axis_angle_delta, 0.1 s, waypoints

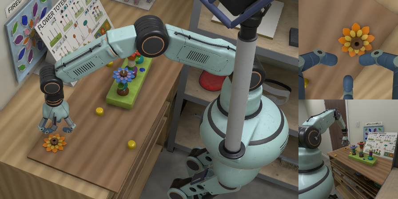R 491 394 83, -1 -1 -100, 100 6 -1, 40, tips 0 -28 132, 24 14 133, -25 14 132. Base. Camera -184 1171 1378, 26 -62 -74, -88 -47 8

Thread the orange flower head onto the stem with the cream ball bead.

position: 0.8 2.3 -1.2; rotation: 0.67 -0.44 -0.60 0.9; gripper: 4.1; thumb: 0.0 -0.1 0.0; index: 0.0 -0.1 0.0; middle: 0.0 -0.1 0.0
base: 0.0 0.0 0.0
